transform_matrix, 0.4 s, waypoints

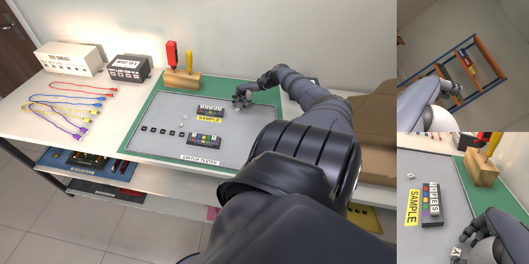R 352 -688 883, 3 34 -94, 100 -10 0, 13, tips 15 27 124, 15 67 126, 6 44 74, -10 40 66, -21 39 60. L 580 296 1396, 96 -24 13, -24 -97 -3, 96, tips 15 12 123, 21 -106 124, 4 -106 125, -13 -107 122, -28 -104 102. Base. Head -52 50. Camera 97 -61 1479, 39 -50 -77, -79 -61 0
right matrix: 0.090 0.995 0.032 0.352 0.935 -0.095 0.341 -0.688 0.343 -0.001 -0.939 0.883; gripper: 0.013; thumb: 0.015 0.027 0.124; index: 0.015 0.067 0.126; middle: 0.006 0.044 0.074; ring: -0.010 0.040 0.066; little: -0.021 0.039 0.060
left matrix: -0.131 -0.240 0.962 0.580 0.003 -0.970 -0.242 0.296 0.991 -0.029 0.128 1.396; gripper: 0.096; thumb: 0.015 0.012 0.123; index: 0.021 -0.106 0.124; middle: 0.004 -0.106 0.125; ring: -0.013 -0.107 0.122; little: -0.028 -0.104 0.102
base: 0.000 0.000 0.000
head: -0.909 0.879

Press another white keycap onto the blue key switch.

right matrix: 0.096 0.995 0.035 0.352 0.933 -0.102 0.345 -0.688 0.347 0.000 -0.938 0.867; gripper: 0.007; thumb: 0.015 0.031 0.124; index: 0.015 0.061 0.125; little: -0.021 0.039 0.059
left matrix: -0.131 -0.240 0.962 0.580 0.003 -0.970 -0.241 0.296 0.991 -0.028 0.128 1.397
